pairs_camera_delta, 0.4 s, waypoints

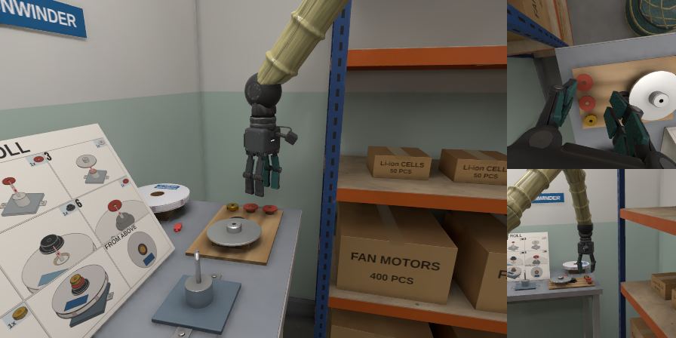R 24 40 770, 1 96 27, -60 22 -77, 58. Base. Camera 347, 0 -96 -28

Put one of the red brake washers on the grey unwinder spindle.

position x=+2 y=+2 z=+7 rotation rx=+0.4 ry=+0.0 rz=+0.1 | base forward=+0 left=+0 turn_left=+0.0
